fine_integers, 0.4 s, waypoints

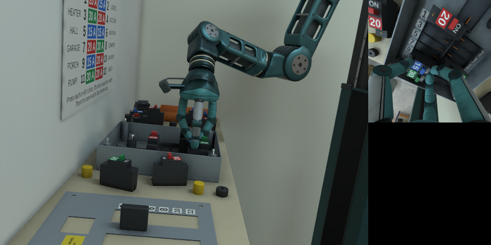R 446 156 71, 0 2 -100, -16 -99 -2, 27, tips 0 -47 153, 9 5 152, -8 5 152. Base. Camera 604 980 300, -15 -96 -23, -99 13 10
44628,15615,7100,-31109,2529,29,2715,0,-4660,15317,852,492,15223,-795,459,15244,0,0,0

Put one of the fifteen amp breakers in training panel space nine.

44621,15687,7461,-31172,2547,128,1238,0,-2628,14820,269,202,14935,-350,191,15088,10,0,2
